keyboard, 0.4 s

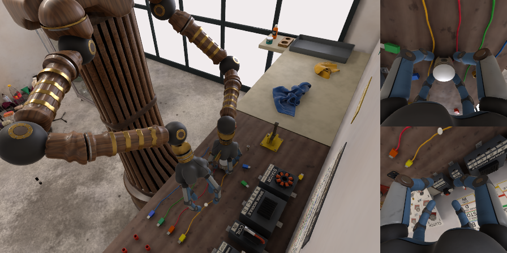R -12 805 410, 30 87 -40, 80 -46 -39, 74, tips 0 -47 179, 47 0 179, 0 47 179, -47 0 179. L 98 985 686, 0 100 0, -97 0 -24, 72, tips 0 46 179, 45 0 179, 0 -46 179, -46 0 179. Base. Camera 1016, -6 71 70, 100 8 0

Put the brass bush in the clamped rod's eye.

L> x27 thumb 0 -14 0 index -15 0 0 middle 0 15 0 ring 14 0 0
